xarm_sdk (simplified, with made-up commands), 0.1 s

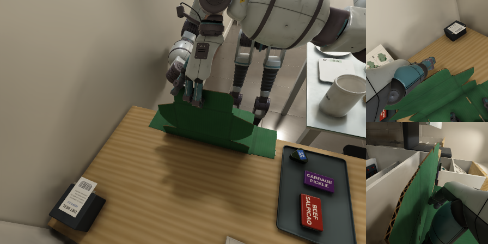R 602 -217 857, 89 4 -45, -2 100 6, 119, tips 21 -14 152, 30 131 153, 6 130 155. L 626 -140 1096, -15 1 -99, -99 -1 15, 0, tips 84 -118 98, 33 -101 129, 7 -105 137. Base. Camera 1033 13 1500, -52 -32 -79, -37 92 -13
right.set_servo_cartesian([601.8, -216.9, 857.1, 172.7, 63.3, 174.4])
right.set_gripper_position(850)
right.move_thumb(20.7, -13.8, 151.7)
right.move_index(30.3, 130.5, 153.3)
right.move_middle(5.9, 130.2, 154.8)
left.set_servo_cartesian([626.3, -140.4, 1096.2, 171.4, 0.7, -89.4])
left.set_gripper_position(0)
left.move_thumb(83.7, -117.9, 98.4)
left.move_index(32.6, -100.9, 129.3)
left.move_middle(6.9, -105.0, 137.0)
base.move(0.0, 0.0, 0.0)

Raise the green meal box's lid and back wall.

right.set_servo_cartesian([601.1, -216.4, 839.9, 173.4, 61.9, 175.2])
right.set_gripper_position(777)
right.move_thumb(43.6, -9.8, 152.7)
right.move_index(42.2, 126.5, 155.3)
right.move_middle(5.7, 130.2, 154.5)
left.set_servo_cartesian([561.2, -126.6, 1088.3, 170.0, 5.1, -89.5])
left.set_gripper_position(2)
left.move_thumb(83.9, -117.8, 98.5)
left.move_index(32.6, -99.9, 130.3)
left.move_middle(6.9, -104.9, 137.0)
